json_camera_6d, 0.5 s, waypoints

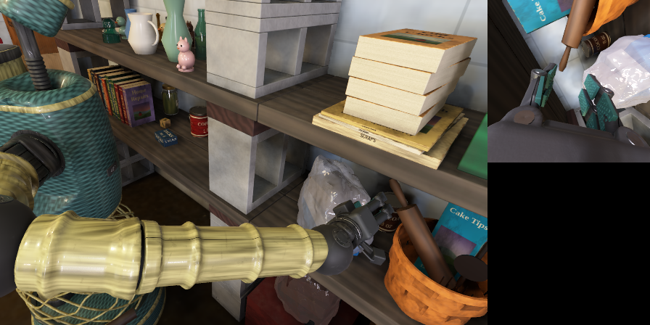R 303 109 670, 67 -20 72, -60 43 68, 52. Camera 701, 5 -84 -54
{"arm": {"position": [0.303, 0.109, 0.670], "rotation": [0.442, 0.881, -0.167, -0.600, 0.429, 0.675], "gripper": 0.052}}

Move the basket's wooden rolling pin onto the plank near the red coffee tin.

{"arm": {"position": [0.373, 0.097, 0.718], "rotation": [0.409, 0.893, -0.186, -0.584, 0.413, 0.699], "gripper": 0.035}}
